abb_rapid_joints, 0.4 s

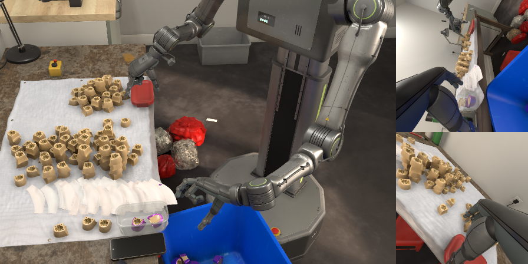R joints -21 32 136 3 -85 45, 352 -465 840, -3 -5 -100, 85 -53 0, 78, tips 18 -9 148, 18 121 149, 8 52 88, -11 48 78, -25 46 71. L joints 27 6 72 68 -73 -116, 699 78 828, 55 -39 -74, 29 92 -27, 105, tips 18 6 148, 28 -117 149, 8 -118 149, -12 -48 79, -26 -47 71. Torso joints 807. Camera 1425 634 1915, -61 -46 -65, -62 78 3
T_ROB_R: MoveAbsJ [-21.2,31.9,135.6,2.9,-85.5,45.1], vmax, fine, tool0;
T_ROB_R: g_MoveTo 78.1;
T_ROB_R: Set_thumb [17.7,-9.5,147.9];
T_ROB_R: Set_index [18.1,120.6,148.9];
T_ROB_R: Set_middle [7.8,52.1,87.7];
T_ROB_R: Set_ring [-11.4,47.8,78.3];
T_ROB_R: Set_little [-25.0,46.3,71.1];
T_ROB_L: MoveAbsJ [26.9,6.4,71.7,68.1,-72.9,-116.4], vmax, fine, tool0;
T_ROB_L: g_MoveTo 105.5;
T_ROB_L: Set_thumb [17.9,5.7,148.1];
T_ROB_L: Set_index [27.9,-117.5,149.2];
T_ROB_L: Set_middle [7.5,-117.6,149.2];
T_ROB_L: Set_ring [-11.7,-48.1,78.7];
T_ROB_L: Set_little [-25.7,-46.8,71.4];
Set_torso [807.4];

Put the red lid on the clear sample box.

T_ROB_R: MoveAbsJ [-33.7,45.9,133.9,4.8,-76.8,65.4], vmax, fine, tool0;
T_ROB_R: g_MoveTo 77.7;
T_ROB_R: Set_thumb [17.8,-9.4,147.9];
T_ROB_R: Set_index [18.1,120.6,149.2];
T_ROB_R: Set_middle [7.8,52.1,87.2];
T_ROB_R: Set_ring [-11.5,47.8,77.6];
T_ROB_R: Set_little [-25.0,47.0,70.4];
T_ROB_L: MoveAbsJ [30.1,3.7,65.6,64.6,-77.6,-135.3], vmax, fine, tool0;
T_ROB_L: g_MoveTo 105.7;
T_ROB_L: Set_thumb [18.0,6.0,148.0];
T_ROB_L: Set_index [27.9,-117.5,149.4];
T_ROB_L: Set_middle [7.5,-117.7,149.2];
T_ROB_L: Set_ring [-11.8,-48.2,78.5];
T_ROB_L: Set_little [-25.4,-46.3,71.1];
